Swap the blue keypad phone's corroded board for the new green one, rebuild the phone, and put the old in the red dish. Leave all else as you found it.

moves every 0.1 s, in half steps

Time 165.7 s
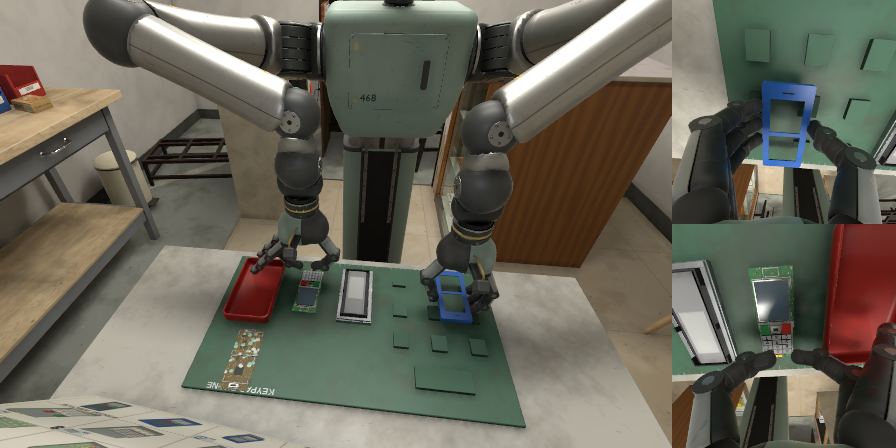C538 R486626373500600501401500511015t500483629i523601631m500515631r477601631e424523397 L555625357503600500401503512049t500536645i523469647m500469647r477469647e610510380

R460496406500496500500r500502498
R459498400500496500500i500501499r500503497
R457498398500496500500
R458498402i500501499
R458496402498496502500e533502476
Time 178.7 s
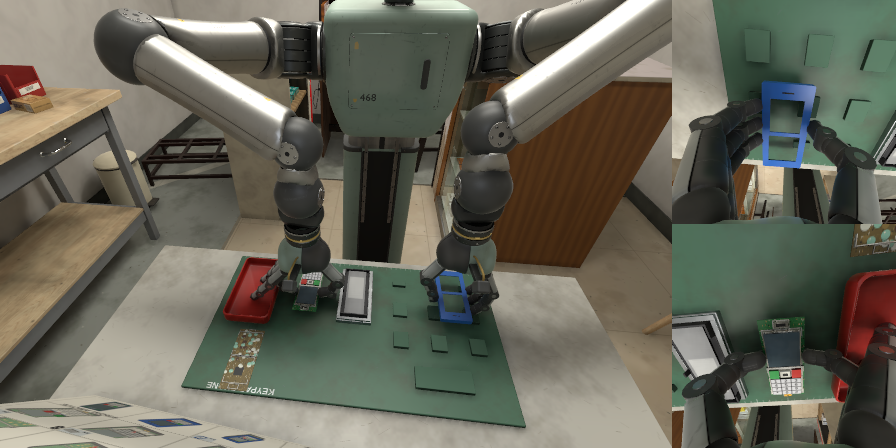C538 R487632365500600502401500513037t500472629i523599633m500527630r477594637e428528392 L555625357503600500401503512049t500536645i523468647m500468647r477469647e610510380

R500482502
R506468503
R522468501e519478494
R541478497
R566488492
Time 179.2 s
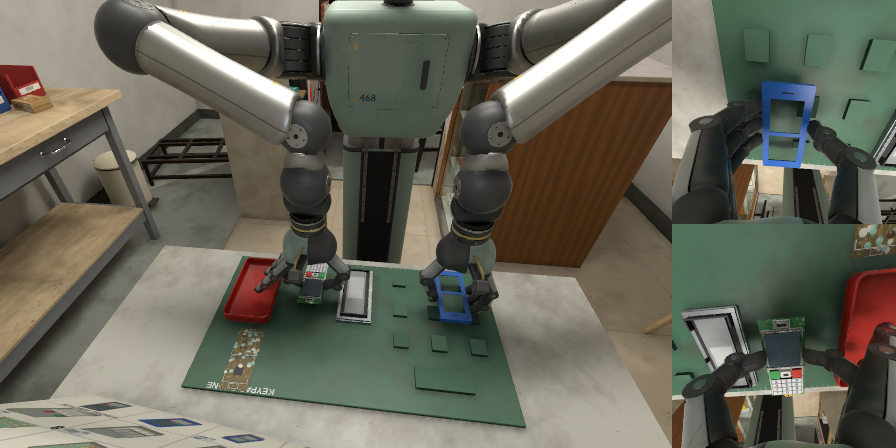C538 R492627364501600501401500513037t500472629i523599633m500527630r477594637e431524392 L555625357503600500401503512049t500536645i523468647m500468647r477469647e610510380

R582494491500498500500
R577498494
R565500496
R540510499
R518518500
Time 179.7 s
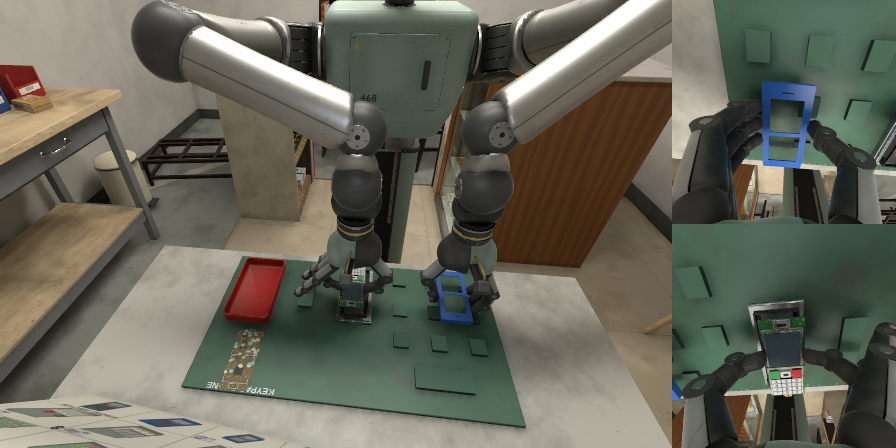C538 R509627362500600502401500512037t500472629i523599633m500527630r477594637e446525384 L555625357503600500401503512049t500536645i523468647m500468647r477469647e610510380

R506514501
hold
R500498502
Li500504499m500504499r500503500
hold
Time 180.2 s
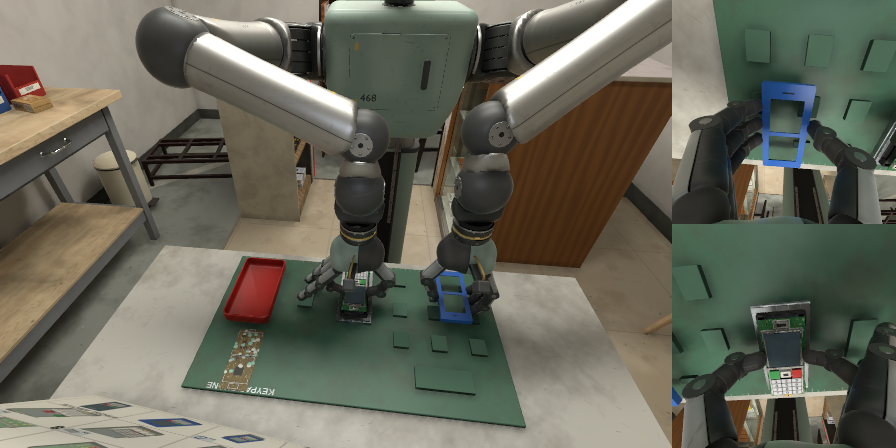C538 R510629362500600501401500512037t500472629i523599633m500527630r477594637e447527383 L555625357503600500401503512049t500536645i523468647m500468647r477468647e610510380

hold
R500502500
R500506500
R500506502
R500504502
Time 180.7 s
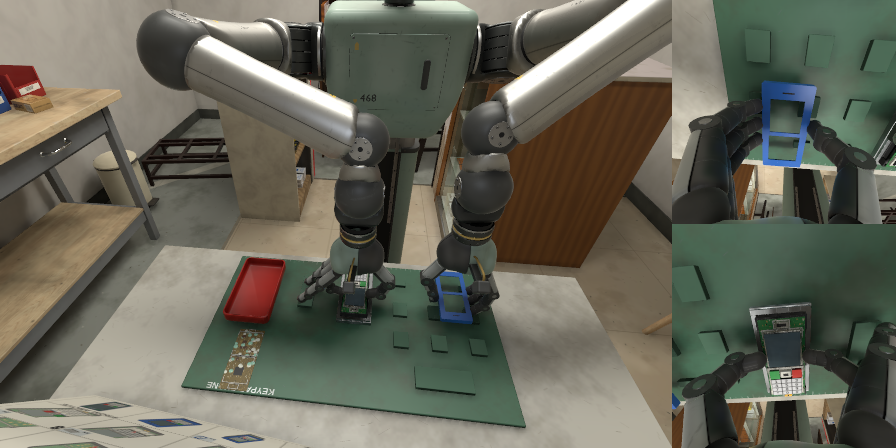C538 R510630361500600502401500512037t500472629i523599633m500527630r477594637e447527383 L555625357503600500401503512049t500536645i523468647m500468647r477468647e610510380

R500504502
R500504502
R500502502
R500500500
R498500500
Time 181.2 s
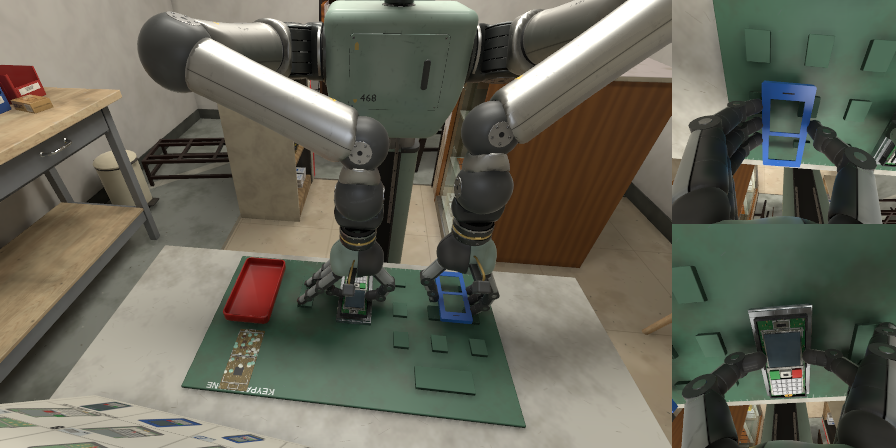C538 R510631361500600502401500512037t500472629i523599633m500527630r477594637e447528383 L555625357503600500401503512049t500536645i523468647m500468647r477468647e610510380

hold
hold
Rt500501500r500504497
Rt500501500m500499500r500501499
Rt500499500m500501500r500499500
Rr500499501
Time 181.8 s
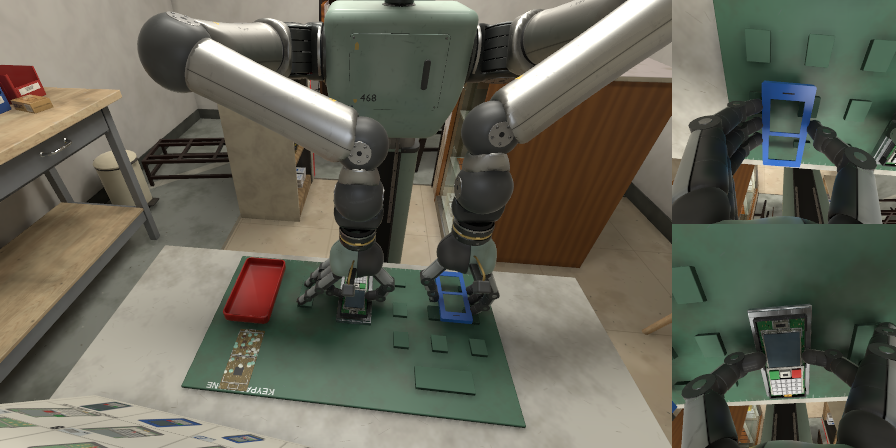C538 R510631361500600501401500512037t500472629i523599633m500527630r477593637e447528383 L555625357503600500401503512049t500536645i523468647m500468647r477468647e610510380

Rt500498500m500502500r500497502
Rm500502500
Rt500497500m500503500r500499500
R500498502t500497500m500502500
Rt500497500
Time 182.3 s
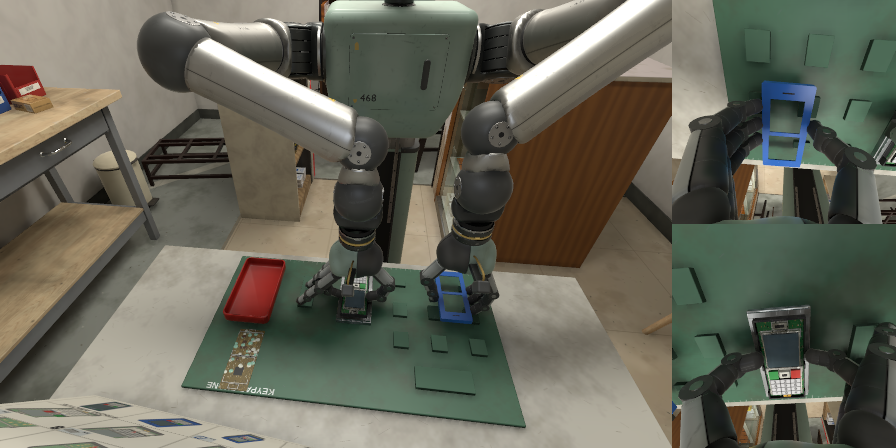C538 R510631361500600502401500512044t500469629i523599633m500530630r477590639e447528383 L555625357503600500401503512049t500536645i523468647m500468647r477468647e610510380

Rt500499500r500504497
Rr500505497
R500496502r500505496
R500490502r500505496
R500484502i500502498r500506496
R500482502i500503497r500506495
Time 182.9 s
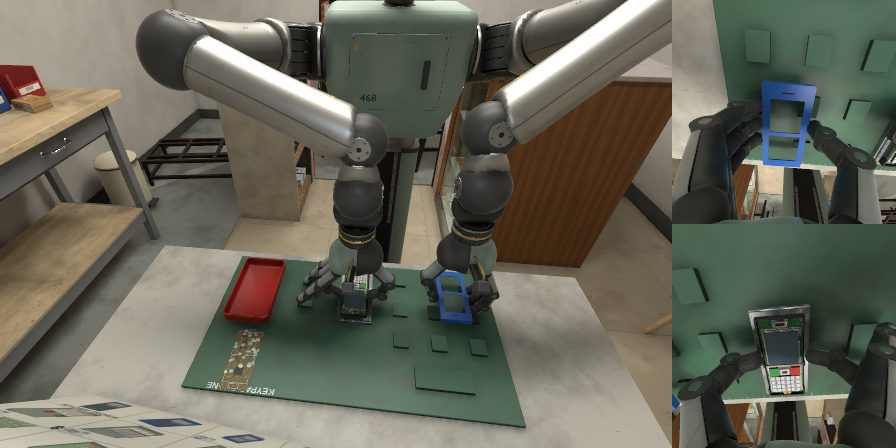C538 R510630361500600501401500512044t500468629i523599633m500530630r477596635e447527383 L555625357503600500401503512049t500536645i523468647m500468647r477468647e610510380

R500486502r500505496
Ri500504496r500504497
Ri500504496
Rr500503497
R498498502r500503497
R481492493i500506494
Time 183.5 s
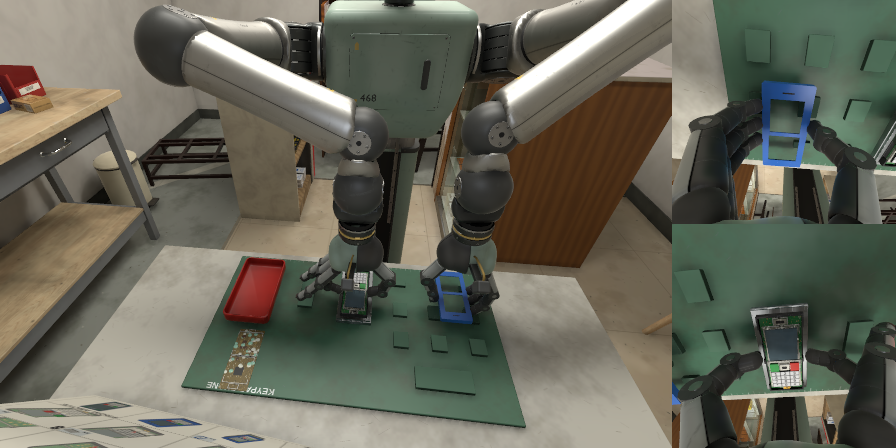C538 R510628361500600501401500512044t500468629i523598633m500530630r477600632e446526384 L555625357503600500401503512049t500536645i523468647m500468647r477468647e610510380

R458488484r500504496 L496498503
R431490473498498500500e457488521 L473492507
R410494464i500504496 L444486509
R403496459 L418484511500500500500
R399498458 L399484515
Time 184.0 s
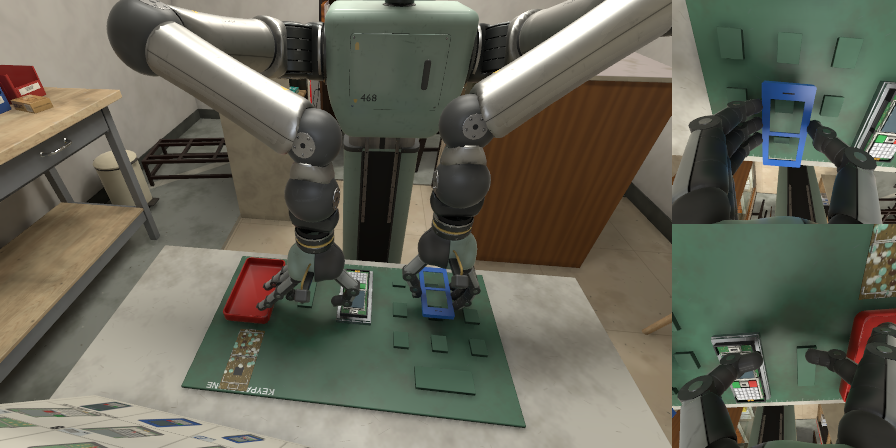C538 R491626353501600501401501511044t500468629i523599633m500530630r477600632e434524390 L544623358503600500401503512049t500536645i523468647m500468647r477468647e602510379

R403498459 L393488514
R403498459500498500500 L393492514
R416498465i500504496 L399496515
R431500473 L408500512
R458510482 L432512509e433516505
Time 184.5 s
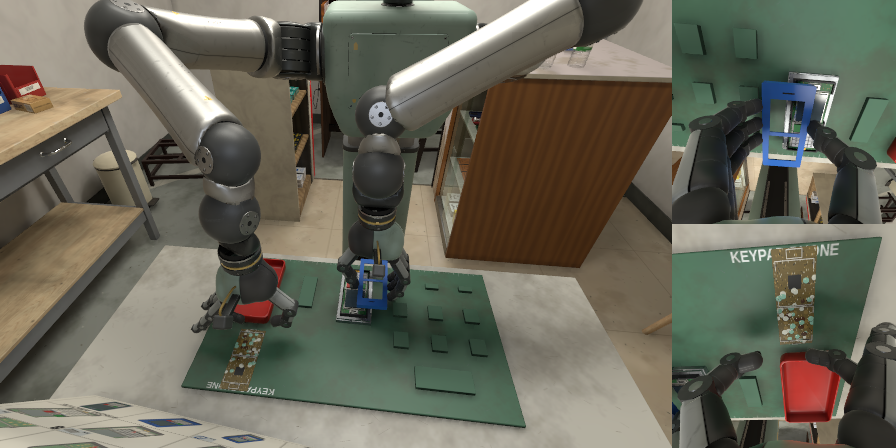C538 R466627343502600501401501510044t500468629i523598633m500530630r477600632e424525396 L516621362503600500401503512049t500536645i523468647m500468647r477468647e578513378

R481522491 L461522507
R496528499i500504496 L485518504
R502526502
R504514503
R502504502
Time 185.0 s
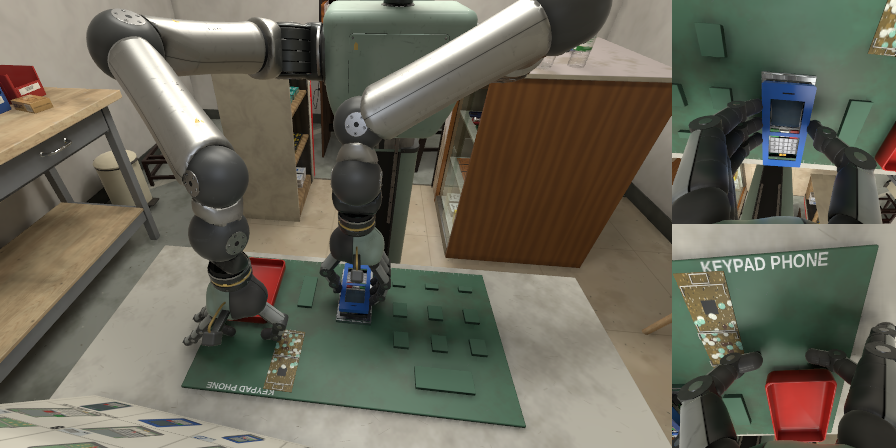C538 R464633341501600501400501510044t500468629i523598633m500530630r477600632e424529395 L510625363503600500401503512049t500536645i523468647m500468647r477468647e572515379

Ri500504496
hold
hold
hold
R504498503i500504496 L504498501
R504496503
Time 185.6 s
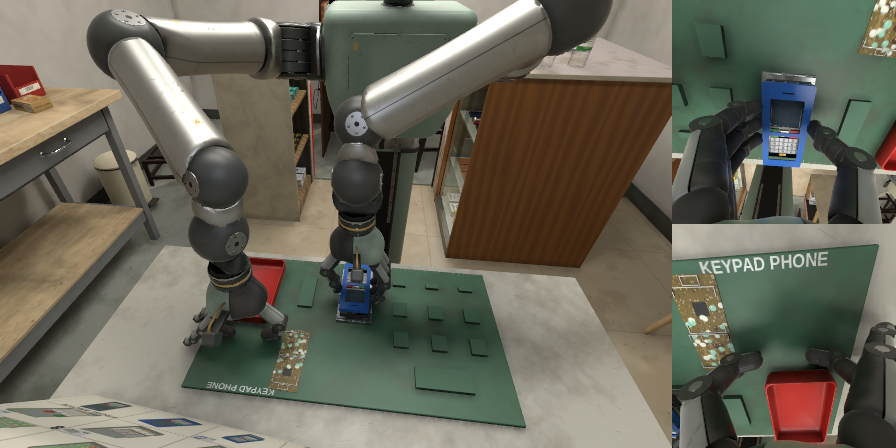C538 R463633341501600501401501510044t500468629i523598634m500530630r477600632e424529395 L510625362503600500401503512049t500536645i523468647m500468647r477468647e572515379

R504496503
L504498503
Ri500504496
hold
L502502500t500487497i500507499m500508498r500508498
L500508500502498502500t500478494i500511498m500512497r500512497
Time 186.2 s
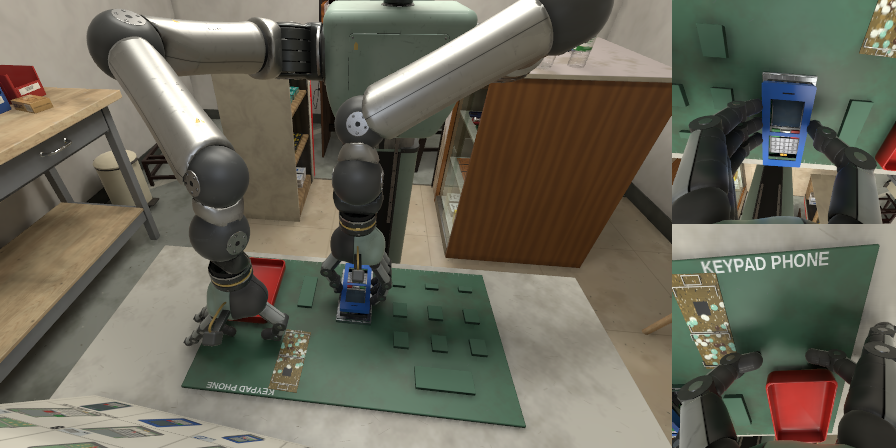C538 R464633341501600501401501510044t500468629i523597634m500530630r477600632e424529395 L511625362503600500401503512049t500535645i523469647m500469647r477469647e573515379

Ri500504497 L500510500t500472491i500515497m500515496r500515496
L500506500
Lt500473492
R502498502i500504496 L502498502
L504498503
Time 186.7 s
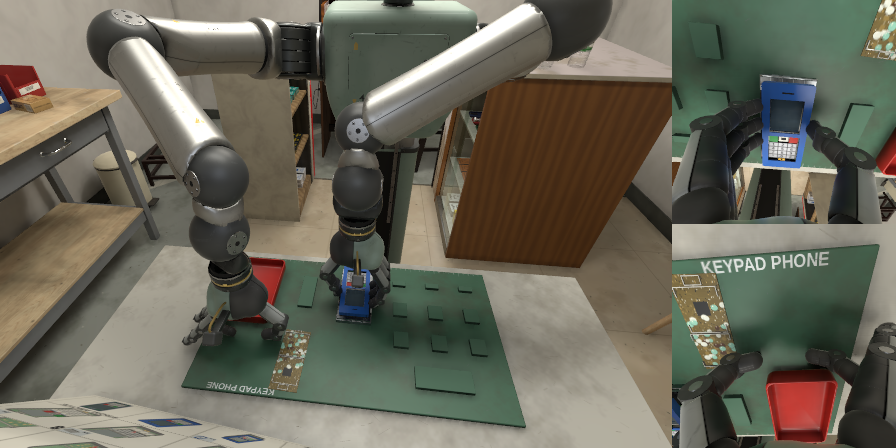C538 R464633341501600501401501510044t500468629i523600632m500530630r477600632e424529395 L510627362502600501401502511047t500534645i523469647m500469646r477469646e572517378

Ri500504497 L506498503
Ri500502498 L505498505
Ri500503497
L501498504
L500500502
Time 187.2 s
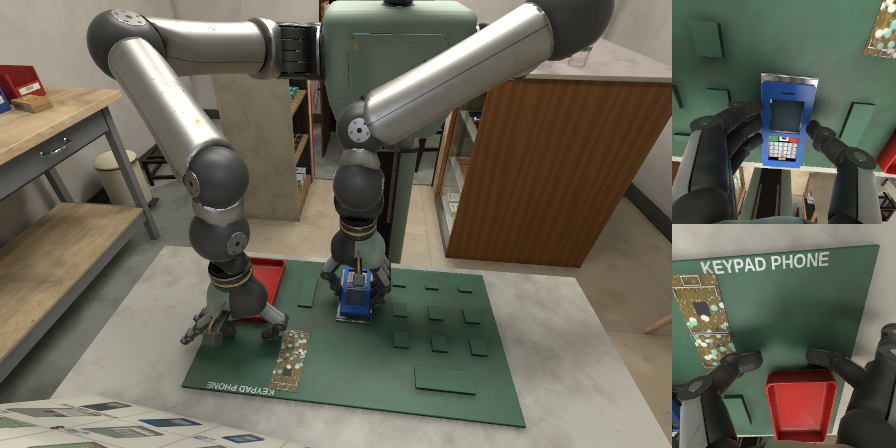C538 R464633341501600501401501510044t500468629i523602629m500530630r477600632e424529395 L510627362502600501401502511047t500534645i523469647m500469646r477469646e573516378

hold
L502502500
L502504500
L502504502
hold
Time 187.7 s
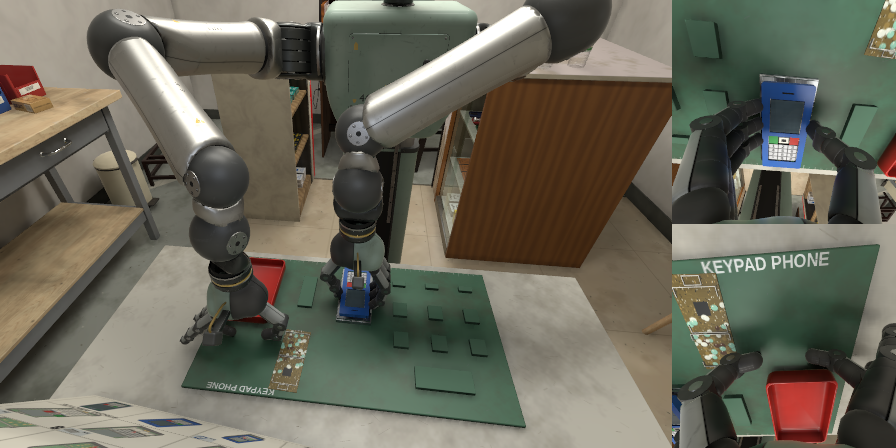C538 R464633341501600501401501510044t500468629i523603629m500530630r477600632e424529395 L510628362502600501401502511047t500534645i523469647m500469646r477469646e572517378

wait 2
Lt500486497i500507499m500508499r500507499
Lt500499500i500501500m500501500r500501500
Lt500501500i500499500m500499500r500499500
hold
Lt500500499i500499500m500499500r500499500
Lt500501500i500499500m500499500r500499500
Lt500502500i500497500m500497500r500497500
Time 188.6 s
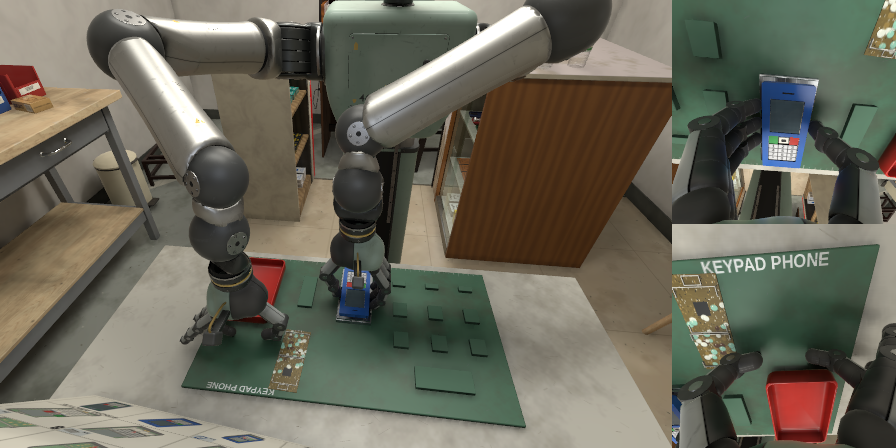C538 R464633341501600501401501510044t500468629i523603629m500530630r477600632e424529395 L510628362502600501401502511053t500537645i523467647m500467647r477467647e573517378

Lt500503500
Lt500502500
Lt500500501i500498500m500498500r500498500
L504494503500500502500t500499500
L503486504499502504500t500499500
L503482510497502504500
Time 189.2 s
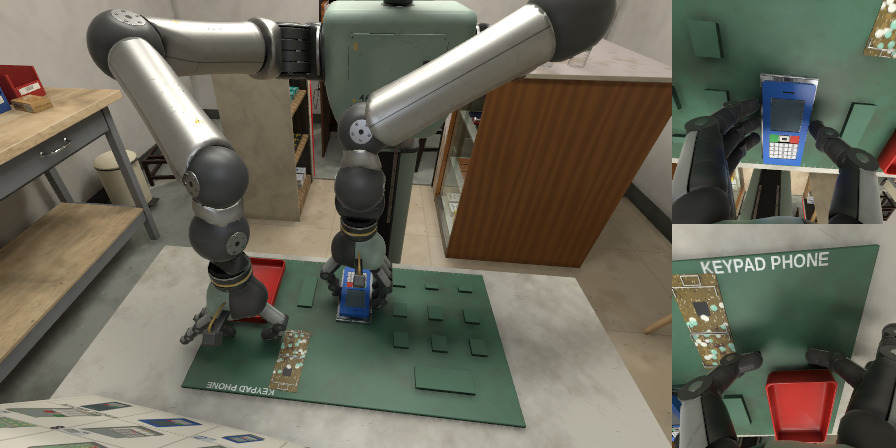C538 R464633341501600501401501510044t500468629i523603629m500530630r477600632e424529395 L510626362501600501401501512057t500538645i523464647m500464647r477464647e574516378

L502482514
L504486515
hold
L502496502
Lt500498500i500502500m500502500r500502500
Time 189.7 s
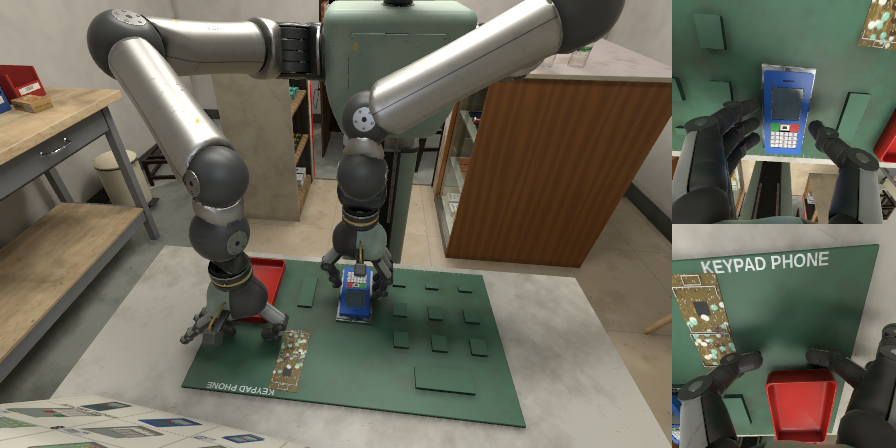C538 R464633341501600501401501510044t500468629i523603629m500530630r477600632e424529395 L511624364500600500401500512056t500538645i523464647m500464647r477464647e575515378

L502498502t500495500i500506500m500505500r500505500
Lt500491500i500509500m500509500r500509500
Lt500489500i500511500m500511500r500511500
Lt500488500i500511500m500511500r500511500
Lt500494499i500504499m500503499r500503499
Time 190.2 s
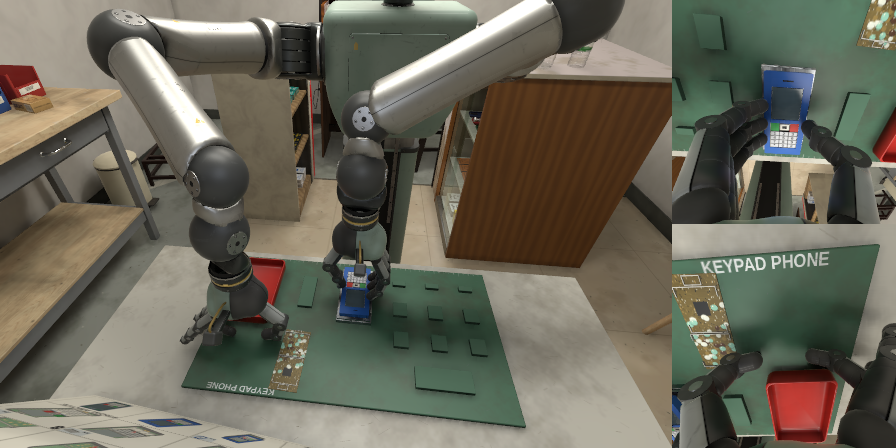C538 R464633341501600501401501510044t500468629i523603629m500530630r477600632e424529395 L511624364500600500401500512035t500528645i523475647m500475647r477475647e575514378

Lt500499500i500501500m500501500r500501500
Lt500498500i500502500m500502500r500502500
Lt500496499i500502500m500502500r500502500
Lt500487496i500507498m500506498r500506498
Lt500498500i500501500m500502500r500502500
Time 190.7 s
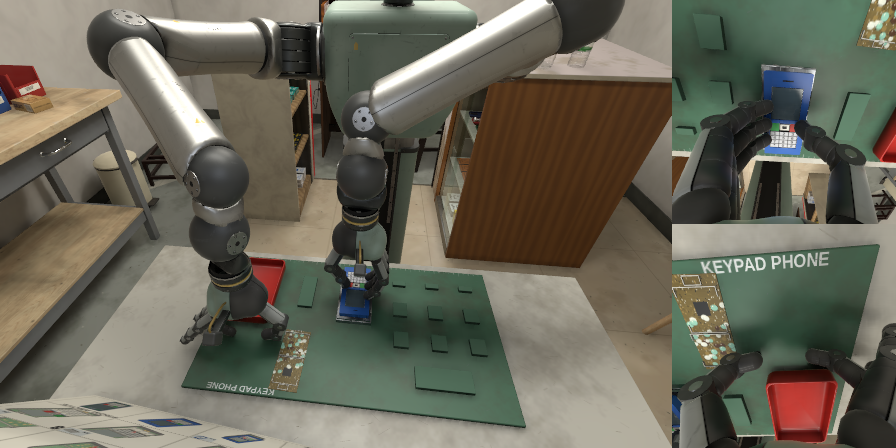C538 R464633341501600501401501510044t500468629i523603629m500530630r477600632e424529395 L511624364500600500401500512022t500519643i523481646m500480645r477480645e575514378

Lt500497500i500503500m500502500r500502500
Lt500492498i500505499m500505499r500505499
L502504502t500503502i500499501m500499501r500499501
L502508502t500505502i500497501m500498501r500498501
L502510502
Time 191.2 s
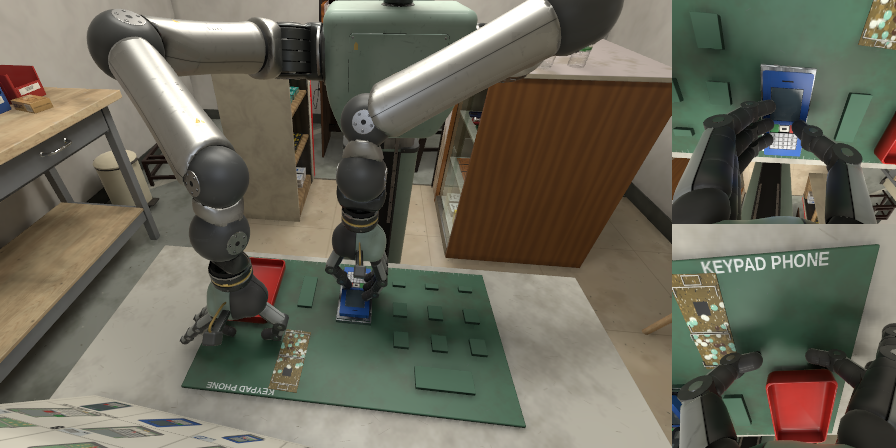C538 R464633341501600501401501510044t500468629i523603629m500530630r477600632e424529395 L510625364500600500401500512020t500519644i523482646m500481646r477481646e575515378

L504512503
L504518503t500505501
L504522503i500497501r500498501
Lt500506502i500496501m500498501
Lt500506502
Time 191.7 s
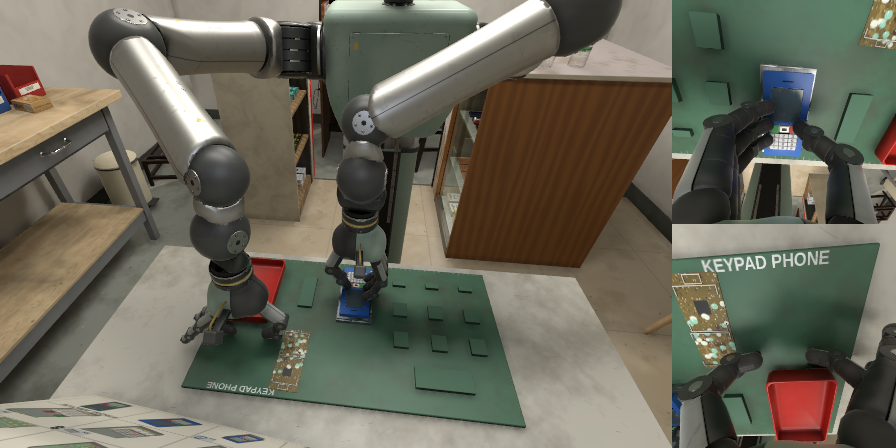C538 R464633341501600501401501510044t500468629i523603629m500530630r477600632e424529395 L511625365500600500401500512021t500519644i523482646m500481646r477481646e575516378

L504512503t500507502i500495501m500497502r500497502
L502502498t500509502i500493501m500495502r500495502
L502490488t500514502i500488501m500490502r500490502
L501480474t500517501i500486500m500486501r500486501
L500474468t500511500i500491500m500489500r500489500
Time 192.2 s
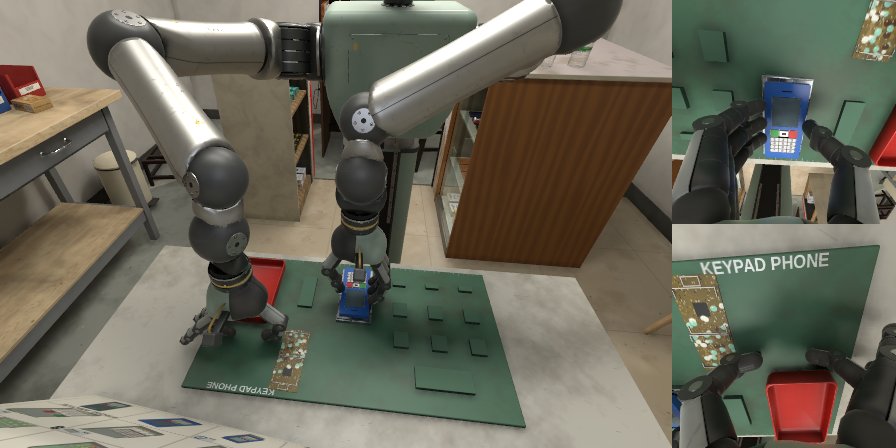C538 R464633341501600501401501510044t500468629i523603629m500530630r477600632e424529395 L510622360500600500401500512045t500533646i523469647m500470648r477470648e575515378

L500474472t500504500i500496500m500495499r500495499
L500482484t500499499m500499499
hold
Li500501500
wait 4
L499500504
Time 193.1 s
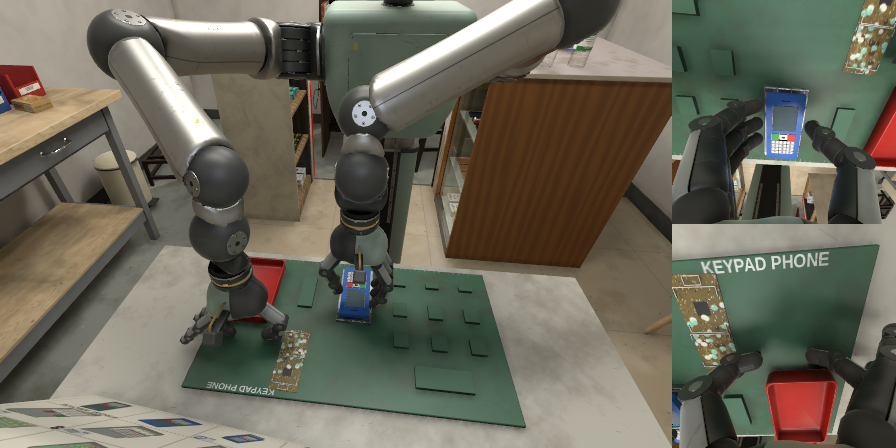C538 R464633341501600501401501510044t500468629i523603629m500530630r477600632e424529395 L510620357500600500401500512048t500533645i523468647m500468647r477468647e574513379

hold
hold
hold
R502482502 L512490502t500504500i500496500m500497500r500497500
R506466501e508480499 L520482503t500507500i500493500m500493500r500493500
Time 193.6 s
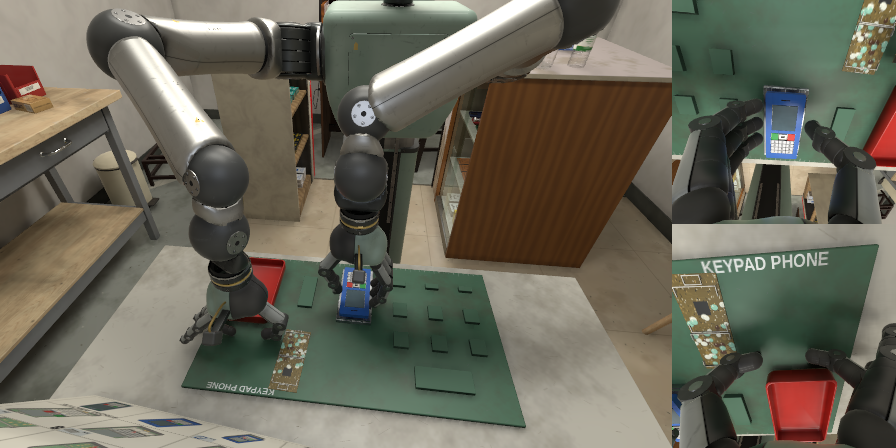C538 R464632341501600501401501510044t500468629i523603629m500530630r477600632e424528395 L510619357500600500401500512049t500534645i523467647m500467647r477467647e575513379

R520464499 L528476504t500510500i500490500m500490500r500490500
R539474495500502502500 L532470502t500509500
R560486488500504502500 L538466501
R575494484500506500500 L542462502
R573500485500506500500 L544460502
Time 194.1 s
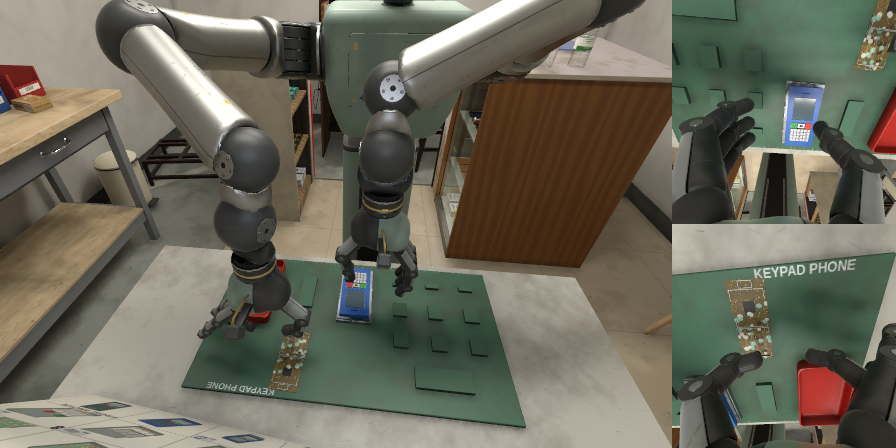C538 R475626338501600501401500513044t500468629i523603629m500530630r477600632e432525391 L519611357500600500401500512068t500544645i523458647m500458647r477458647e584507380

R556504489500504500500 L542462503
R533512494 L538464503
R512522500 L532468502
R504526503 L526476503
R500524502 L520480503
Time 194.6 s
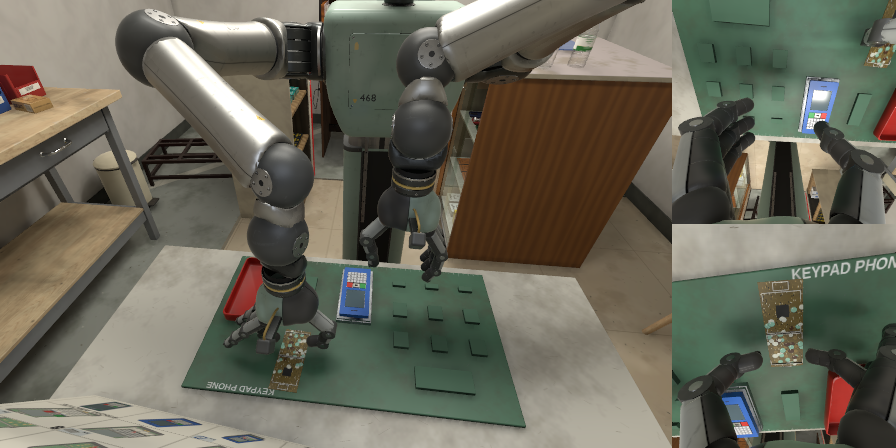C538 R483631336501600501401500515044t500468629i523603629m500530630r477600632e438528387 L528603357500600500401500512069t500545645i523458647m500458647r477458647e594501383

R500516502 L512488502
L506496503502500500500
hold
hold
hold
hold
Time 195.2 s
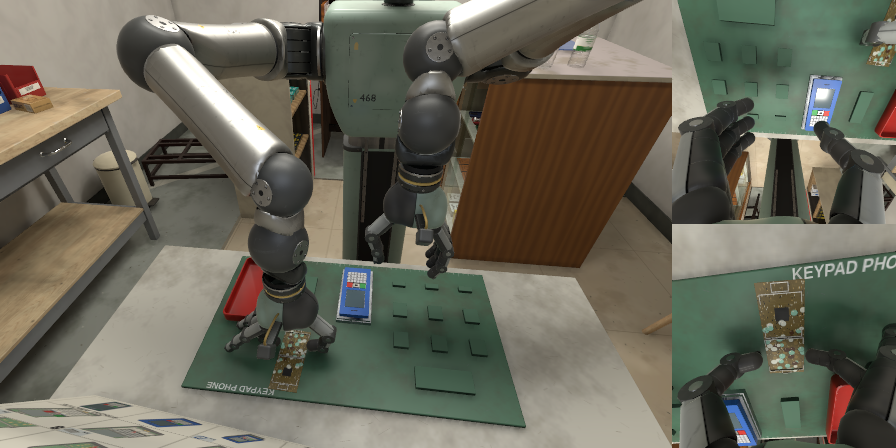C538 R483633336501600501401500515044t500468629i523603629m500530630r477600632e439529386 L530601357500600501401500512069t500545645i523458647m500458647r477458647e595500383

R500502502
R500506502500502500500
R499508504
R502508502
R502506502
